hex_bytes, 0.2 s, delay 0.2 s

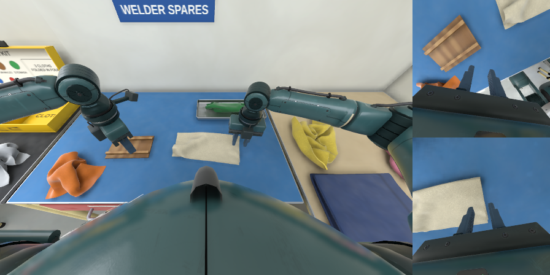R 130 430 317, -4 100 0, 99 4 -11, 33. L -246 355 250, 1 100 1, 70 0 -71, 32. Base. Head 0 52. Camera 1279, 0 78 62, 100 0 0

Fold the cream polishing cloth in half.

7ED7FC84A8407F682AB43800800800800800800B4D800800800800800
